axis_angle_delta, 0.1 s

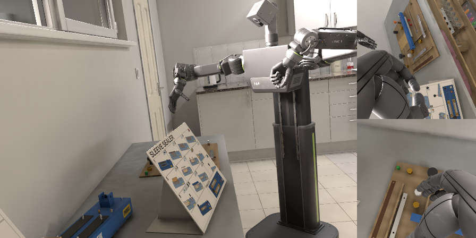R 499 -271 298, 21 67 -71, 53 -69 -49, 81, tips 13 -10 103, 18 89 104, 4 90 106, -10 90 102, -24 88 86. L 472 267 368, 57 -2 -82, 33 92 21, 0, tips 15 -31 90, 16 -48 92, 5 -37 63, -9 -34 56, -18 -33 50. Base. Camera 1631 939 535, -67 -72 -18, -71 69 -13

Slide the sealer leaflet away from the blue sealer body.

right position: 0.0 -0.1 0.0; rotation: -0.70 0.72 0.07 0.1; thumb: 0.1 0.0 0.0; index: 0.0 0.0 0.0; middle: 0.0 0.0 0.0; ring: 0.0 0.0 0.0; little: 0.0 0.0 0.0
left position: 0.0 -0.1 0.0; rotation: -0.54 0.84 -0.03 0.1; gripper: 0.1; thumb: 0.0 0.0 0.0; index: -0.1 0.0 0.0; middle: 0.0 0.0 0.0; ring: 0.0 0.1 0.0; little: 0.0 0.0 0.1
base: 1.3 1.6 -0.5
